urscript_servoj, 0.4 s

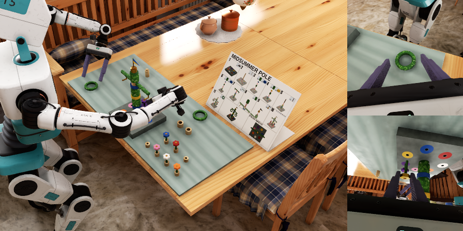R joints 78 26 -81 50 129 -81 -88, 562 -65 120, -20 74 -64, -96 -27 -1, 29. L joints 90 61 -113 80 134 -91 57, 359 302 61, -49 -51 -70, -72 69 0, 91. Torso joints 277. Base. Camera 96 -1437 1351, 29 68 -68, 92 -39 0
servoj([1.3698, 0.4519, -1.4056, 0.8763, 2.2562, -1.4210, -1.5331]) # right
rq_move(198) # right
servoj([1.5760, 1.0645, -1.9693, 1.4010, 2.3423, -1.5902, 0.9923]) # left
rq_move(74) # left
set_torso([0.277])
set_base([0.000, 0.000, 0.0000])

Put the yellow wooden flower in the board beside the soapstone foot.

servoj([1.3610, 0.4476, -1.4034, 0.8785, 2.2516, -1.4082, -1.5342]) # right
rq_move(209) # right
